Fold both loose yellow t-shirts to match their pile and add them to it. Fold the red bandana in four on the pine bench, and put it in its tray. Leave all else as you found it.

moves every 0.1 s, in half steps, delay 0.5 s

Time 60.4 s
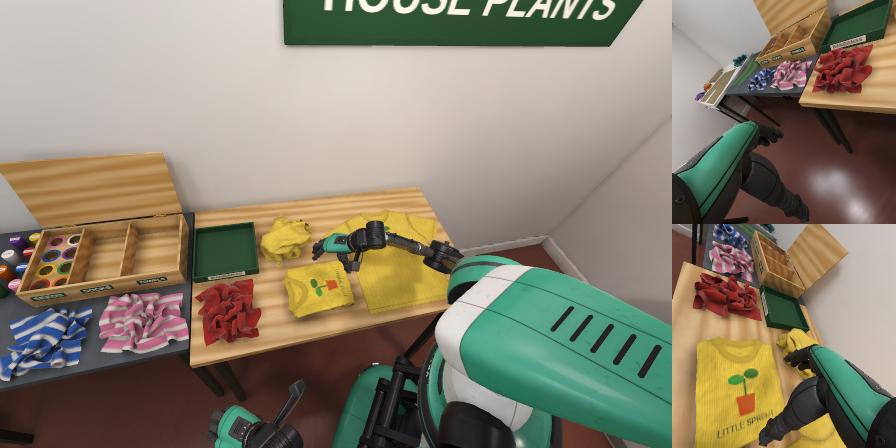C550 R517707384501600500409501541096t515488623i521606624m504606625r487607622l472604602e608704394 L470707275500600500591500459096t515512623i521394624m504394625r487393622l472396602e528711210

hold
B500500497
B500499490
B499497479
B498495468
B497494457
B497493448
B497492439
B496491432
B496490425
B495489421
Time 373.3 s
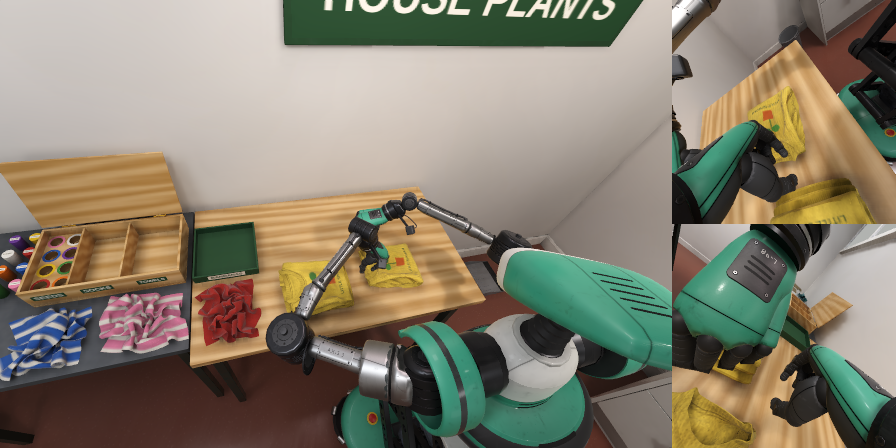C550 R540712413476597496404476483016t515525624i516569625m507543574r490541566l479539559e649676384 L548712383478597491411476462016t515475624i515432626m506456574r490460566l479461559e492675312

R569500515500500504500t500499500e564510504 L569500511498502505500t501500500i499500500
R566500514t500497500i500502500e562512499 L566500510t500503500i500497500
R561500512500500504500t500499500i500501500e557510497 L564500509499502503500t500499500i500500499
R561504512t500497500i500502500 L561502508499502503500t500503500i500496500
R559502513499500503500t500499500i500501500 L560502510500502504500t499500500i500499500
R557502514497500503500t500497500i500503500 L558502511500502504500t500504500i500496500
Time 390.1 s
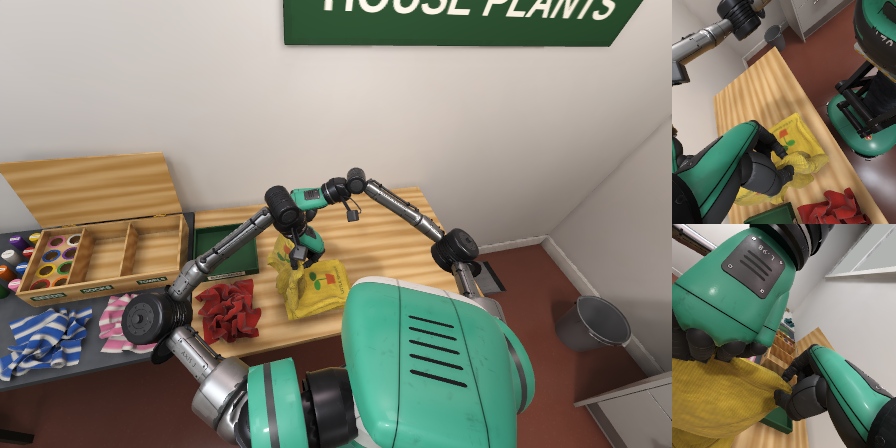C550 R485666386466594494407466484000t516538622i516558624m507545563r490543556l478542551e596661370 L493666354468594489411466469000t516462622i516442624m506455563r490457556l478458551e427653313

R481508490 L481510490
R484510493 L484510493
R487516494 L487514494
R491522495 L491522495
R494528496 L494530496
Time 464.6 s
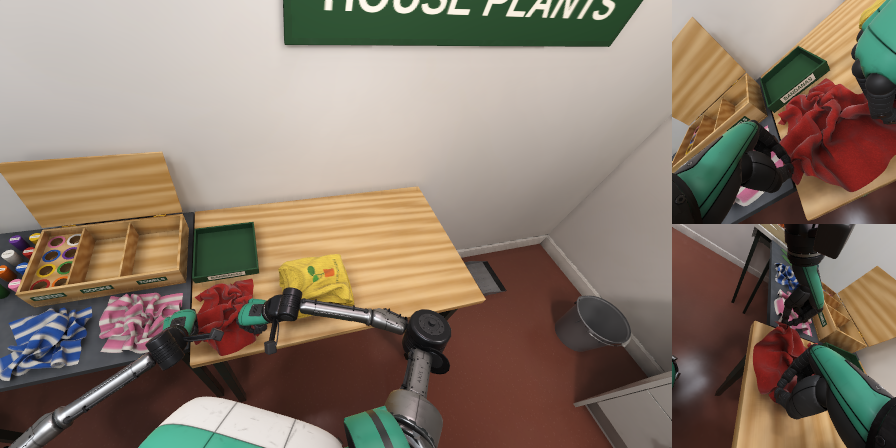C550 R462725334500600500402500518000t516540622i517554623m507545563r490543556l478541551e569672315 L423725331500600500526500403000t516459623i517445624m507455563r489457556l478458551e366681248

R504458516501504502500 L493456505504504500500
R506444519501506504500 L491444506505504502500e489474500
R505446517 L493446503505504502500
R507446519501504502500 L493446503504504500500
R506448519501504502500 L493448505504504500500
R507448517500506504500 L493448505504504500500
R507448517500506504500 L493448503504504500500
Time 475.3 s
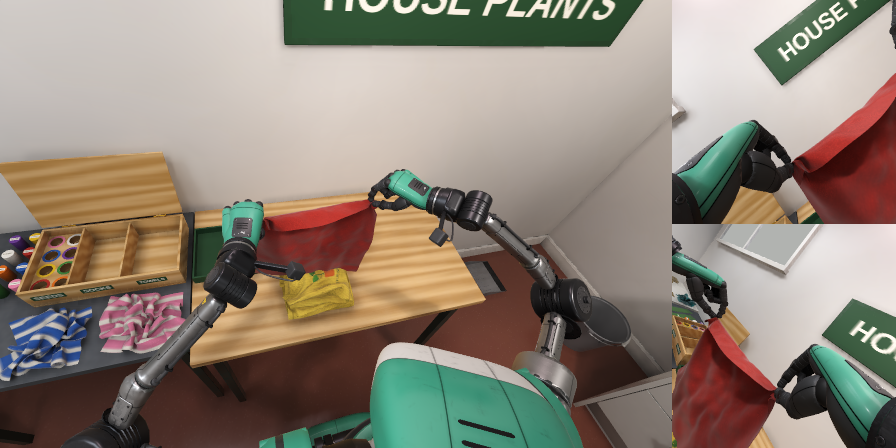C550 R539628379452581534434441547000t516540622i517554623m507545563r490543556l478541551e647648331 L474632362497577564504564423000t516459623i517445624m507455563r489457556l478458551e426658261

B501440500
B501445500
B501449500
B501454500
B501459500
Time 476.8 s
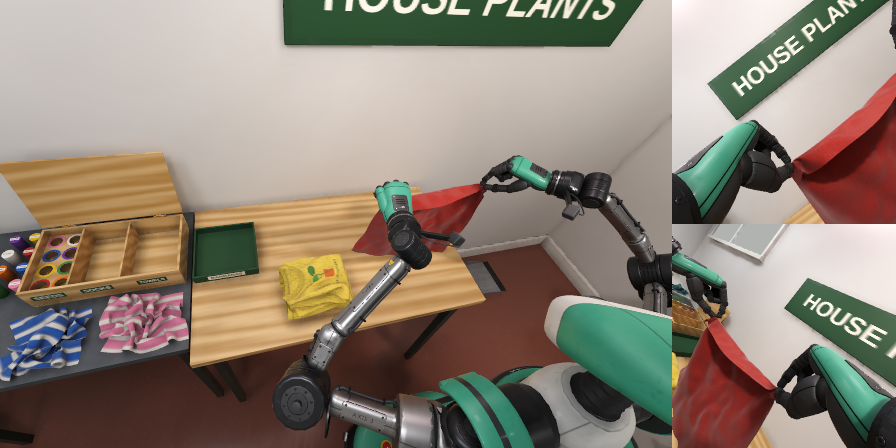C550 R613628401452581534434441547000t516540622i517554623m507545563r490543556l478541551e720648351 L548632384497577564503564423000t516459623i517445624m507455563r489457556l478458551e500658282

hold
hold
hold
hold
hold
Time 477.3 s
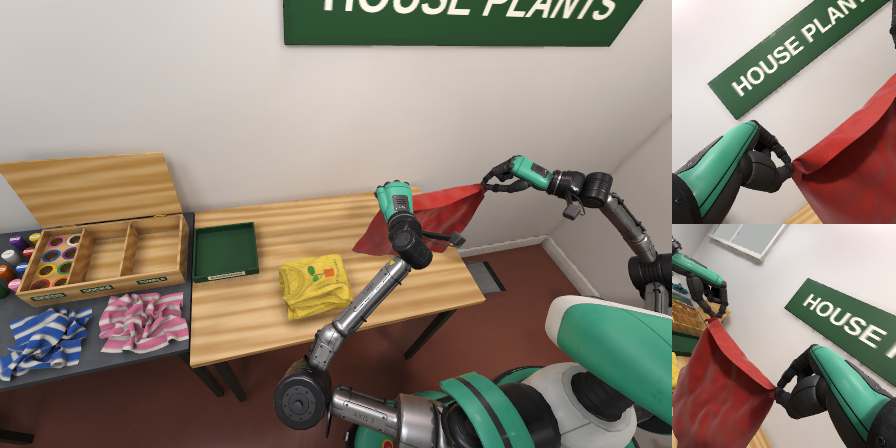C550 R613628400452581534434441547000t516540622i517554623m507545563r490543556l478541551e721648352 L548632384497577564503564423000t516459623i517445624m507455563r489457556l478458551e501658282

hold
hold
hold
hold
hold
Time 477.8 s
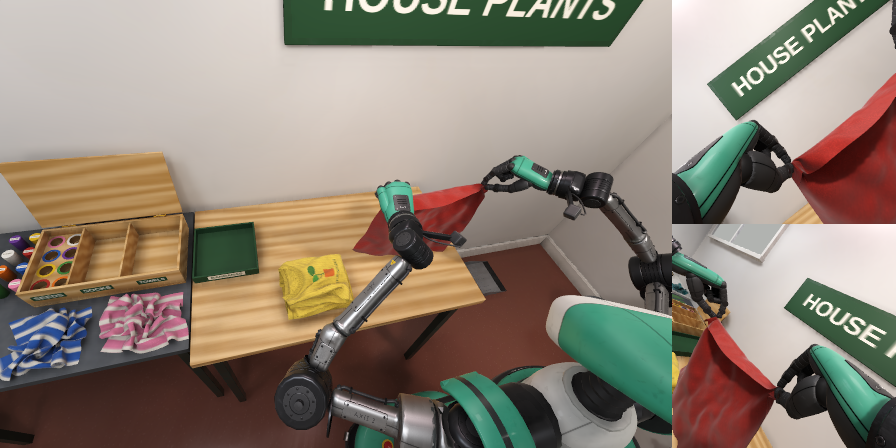C550 R613628401452581534434441547000t516540622i517554623m507545563r490543556l478541551e721648352 L548632384497577564503564423000t516459623i517445624m507455563r489457556l478458551e501658282

hold
hold
hold
R516510487499500496500 L516508487496500500500
R533520476495500493500 L533518476493500499500
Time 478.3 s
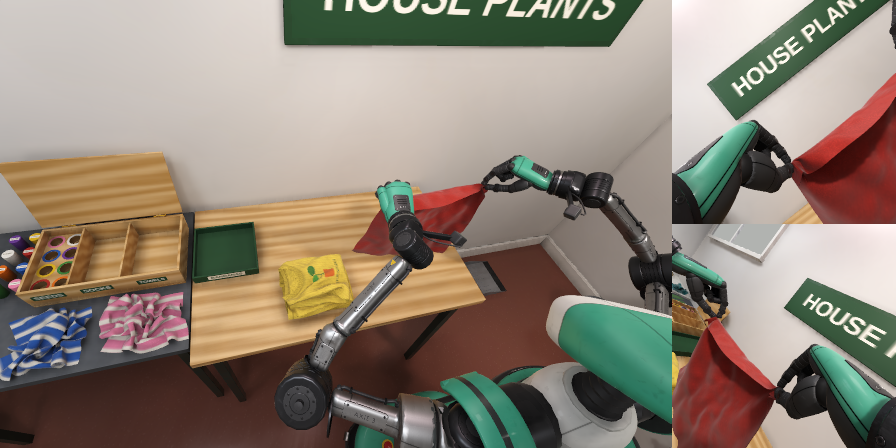C550 R613628401452581534434441547000t516540622i517554623m507545563r490543556l478541551e721648352 L549632384497577564503564423000t516459623i517445624m507455563r489457556l478458551e501658282

R544524469494500491500 L546524469491500499500
R542524470494500491500 L544524469489500500500
R538524472494500491500 L540524471489500500500
R534526473493498492500 L537524474489500500500
R533526476493498492500 L535524475489500500500
R532524478494500491500 L534524478489500500500
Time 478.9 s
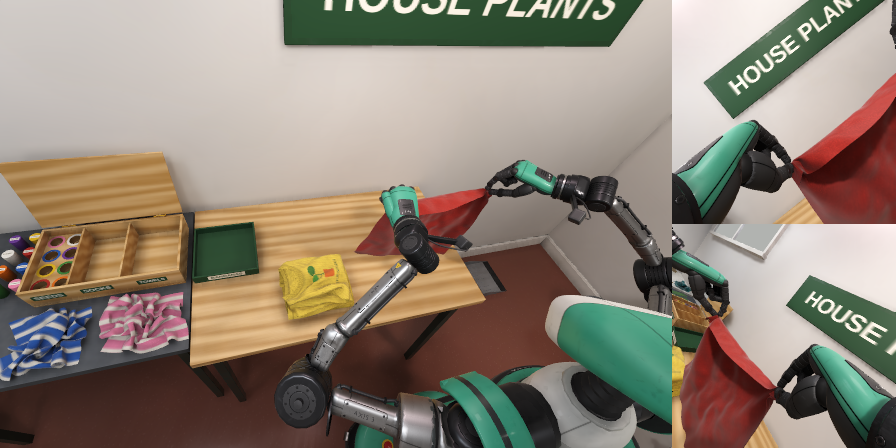C550 R617631398454583533433444548000t516540622i517554623m507545563r490543556l478541551e724649349 L552635381498579562504562421000t516459623i517445624m507455563r489457556l478458551e501658283

R530522479494500491500 L532524478491500499500
R529522480494500491500 L530524479491500499500
R526524483494500491500 L527522481489498500500
R522524485494500491500 L526522483488500498500
R522524485493500492500 L523524487491500499500
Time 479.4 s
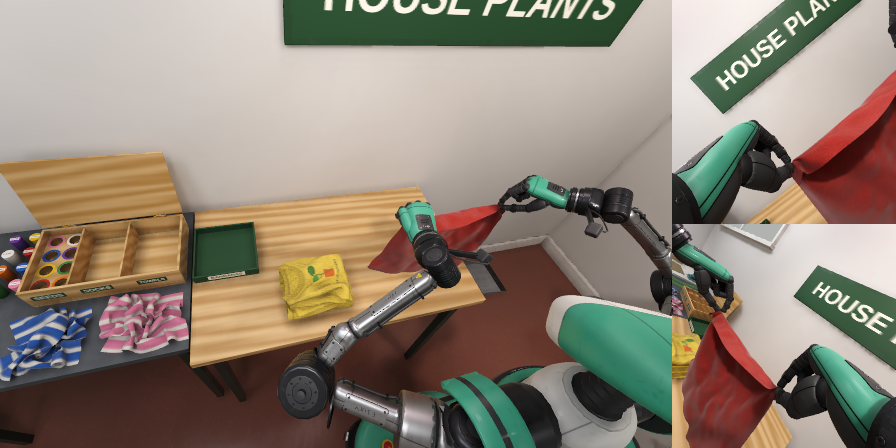C550 R627637391460587528429451550000t516540622i517554623m507545563r490543556l478541551e732650342 L562641373497584554504554416000t516459623i517445624m507455563r489457556l478458551e502658286

R522524485494500491500 L522524489491500499500
R520524485495500493500 L521524487491500499500
R519522488495500493500 L521522487491500499500
R519522488495500493500 L521524487491500499500
R517524489495498493500 L520524490491500499500
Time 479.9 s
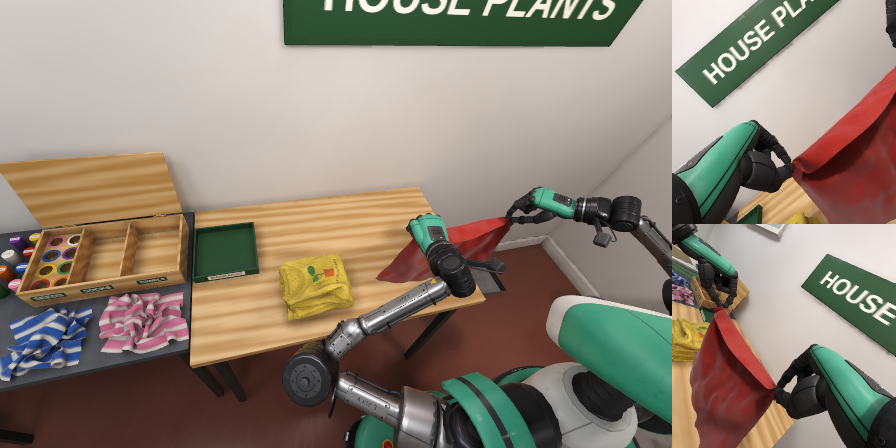C550 R634643386466591524426459552000t516540622i517554623m507545563r490543556l478541551e737650336 L569647368498588547504547412000t516459623i517445624m507455563r489457556l478458551e503658291

R515524490495498493500 L516522491491500499500
R512522493495500493500 L512522493492500501500e503498507
R509520494495500493500 L509522494492500501500
R506520498495500493500 L506520498493500499500
R501520504 L501520504
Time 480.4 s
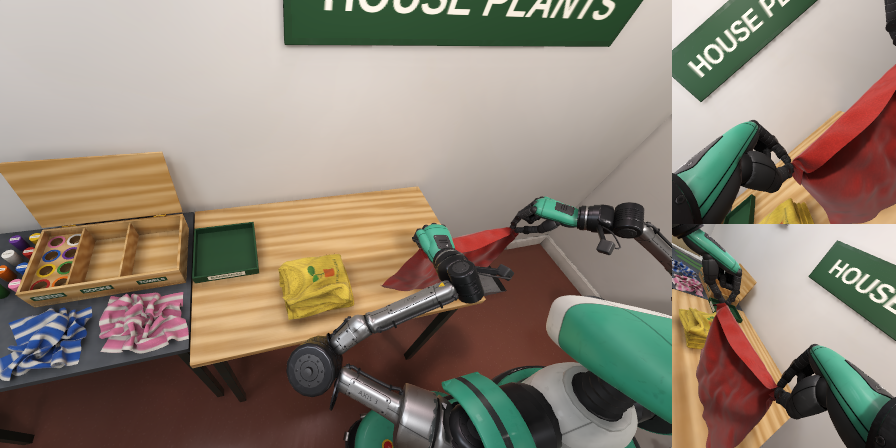C550 R639650382472594520423465554000t516540622i517554623m507545563r490543556l478541551e741651331 L574654365498591540505541409000t516459623i517445624m507455563r489457556l478458551e505659295

R496520510 L498520512
R493518520 L495518519
R492516527 L492516527
R491516532 L489518532
R492518533 L490518534
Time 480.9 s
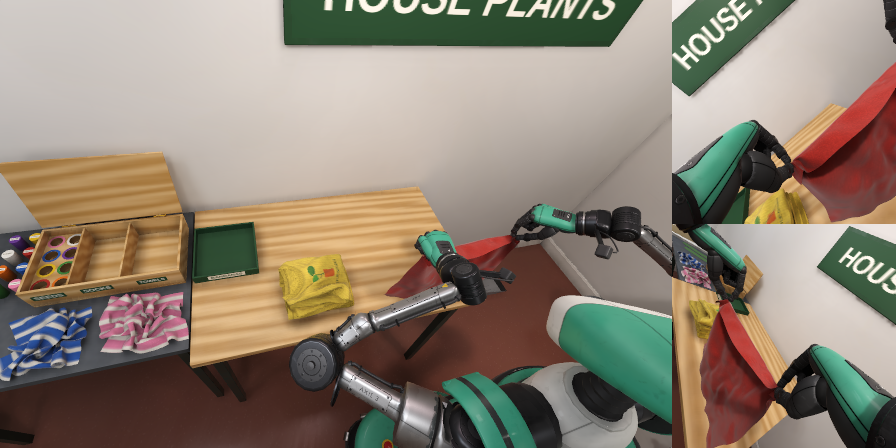C550 R642655381477596516421472555000t516540622i517554623m507545563r490543556l478541551e742651328 L577659363498594534505534406000t516459623i517445624m507455563r489457556l478458551e506659297

R492516533 L491516532
R492514533 L491514532
R491514532 L491514532
R490514534e486500519 L490514534501500502500
R491514536 L489514537
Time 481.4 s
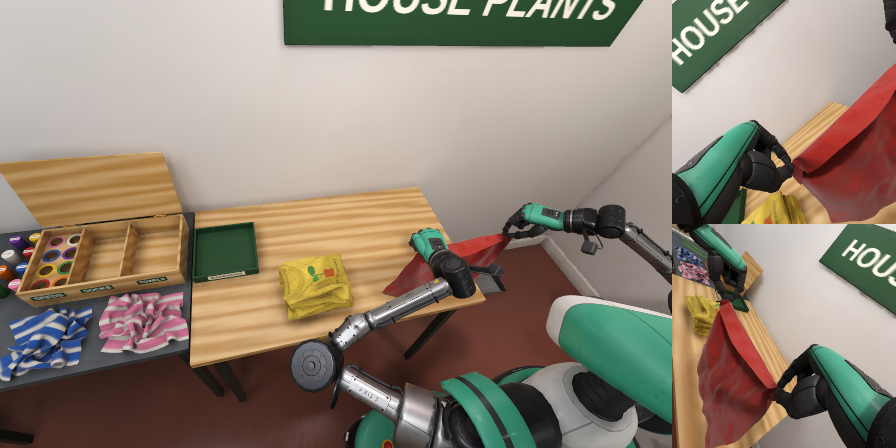C550 R640660387477596515421472555000t516540622i517554623m507545563r490543556l478541551e740653331 L575664370498594534505534406000t516459623i517445624m507455563r489457556l478458551e506662296

R489512537 L489514537
R489514537 L489514537
R489514537 L491516536
R491516536 L489516537e504502505
R491518536503502501500 L488518535502500499500
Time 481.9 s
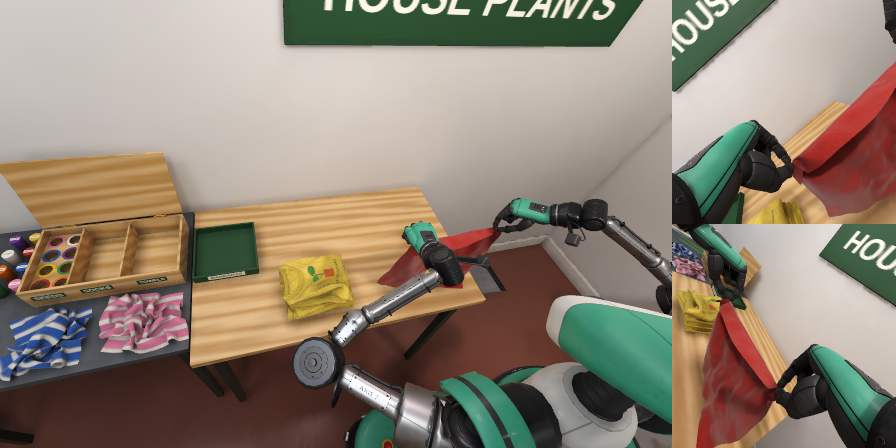C550 R637664395477596515421472555000t516540622i517554623m507545563r490543556l478541551e737654336 L573668378498594534505534406000t516459623i517445624m507455563r489457556l478458551e507665297

R491520536 L488518535504500500500
R492520538503500501500 L491522536
R490520539501500504500 L490520539
R490522539501500504500 L490522539502500499500
R490522539 L489522537504500500500
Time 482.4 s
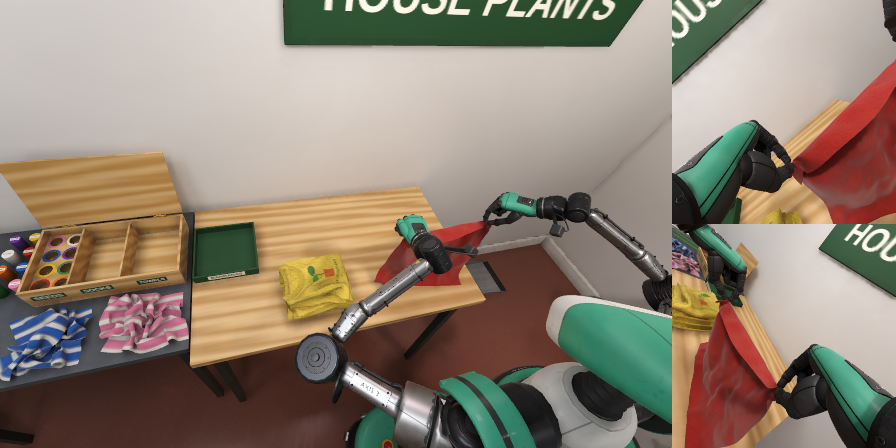C550 R635668405477596515421472555000t516540622i517554623m507545563r490543556l478541551e733656341 L571672388498594534505534406000t516459623i517445624m507455563r489457556l478458551e509667299

R491520536503500501500 L488522535
R494512522 L494514522
R497506510
L500498500
hold
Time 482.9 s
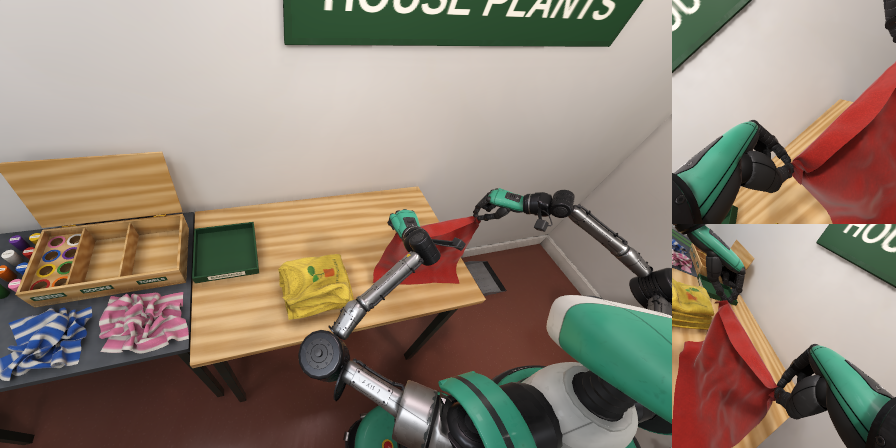C550 R632674415475595517422470555000t516540622i517554623m507545563r490543556l478541551e729658345 L568678397498593536505536407000t516459623i517445624m507455563r489457556l478458551e510669301

R501498497
hold
hold
hold
hold
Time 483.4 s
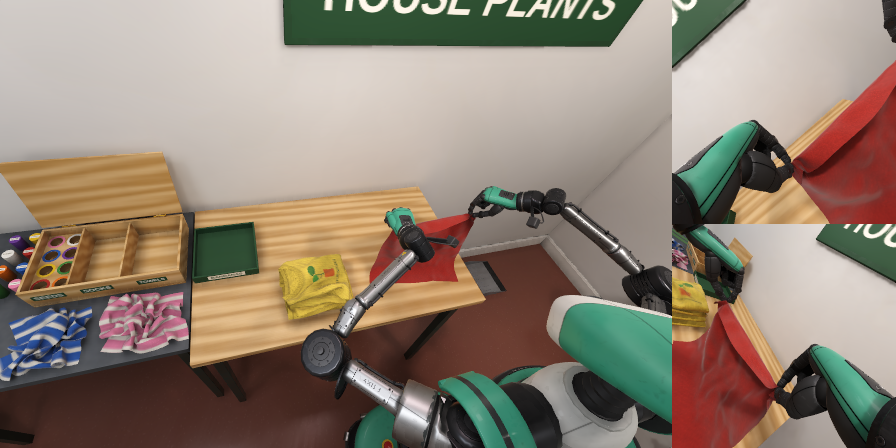C550 R631676419475595518422469554000t516540622i517554623m507545563r490543556l478541551e726660347 L567680402498593537505537407000t516459623i517445624m507455563r489457556l478458551e511670302

R497508508 L495510509
R491518516500498500500 L489520520
R489526522500496500500 L487528527
R489526522 L485528528
R493526520500496500500 L487528527
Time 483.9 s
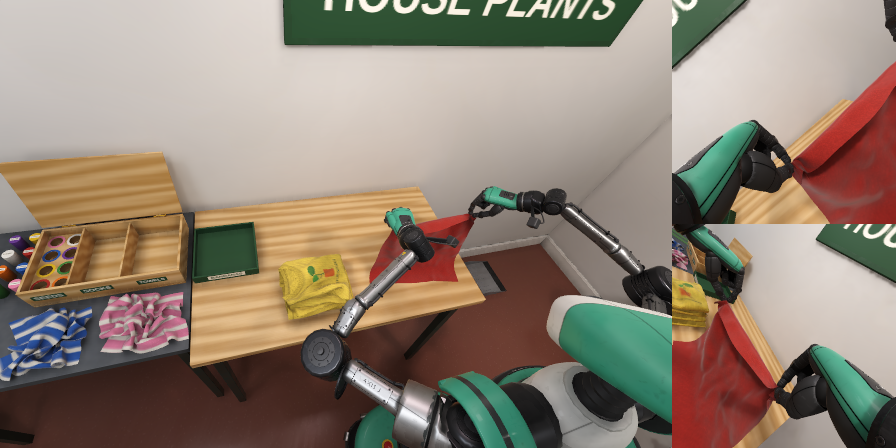C550 R631676419475595518422469555000t516540622i517554623m507545563r490543556l478541551e726660347 L567680402498593537505537407000t516459623i517445624m507455563r489457556l478458551e511670302

R492526518 L486526525
R490524519501496502500 L489526526
R491526521503496501500 L488528529
R492526523500496500500 L487530531e506504509
R492528523499496498500 L486532534500500500500
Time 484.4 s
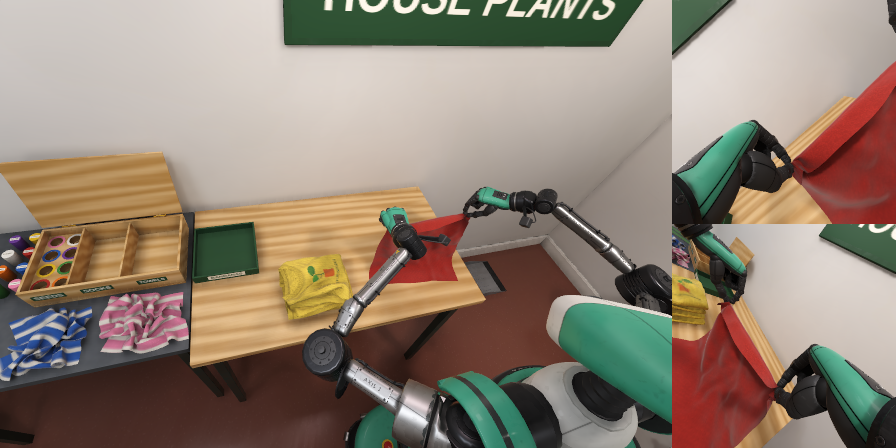C550 R629681423474595517421469553000t516540622i517554623m507545563r490543556l478541551e724662349 L564686407498593537505537407000t516459623i517445624m507455563r489457556l478458551e512672303

R491528525499496496500e476504516 L486532536
R490530528499496496500e474502515 L485532538498502501500
R490528530499496498500 L485534538
R492530527499494498500 L487532538
R493528525 L487534533497500499500
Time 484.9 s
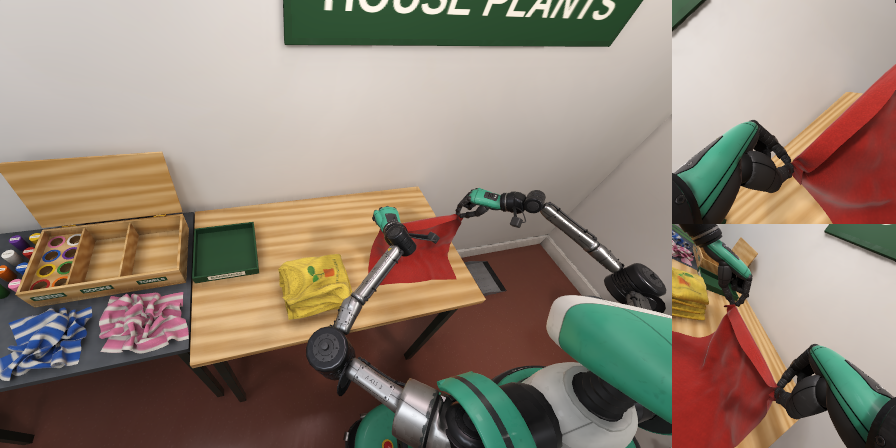C550 R627688428474595516419469550000t516540622i517554623m507545563r490543556l478541551e720665352 L561693414498593537505537407000t516459623i517445624m507455563r489457556l478458551e514674305

R493526520499496496500 L489530530
R493522514499496496500 L491524521498502501500
R494520507499494496500 L494522511
R498516494500494496500 L496514500496502500500
R500512478500494496500 L499512487493500499500
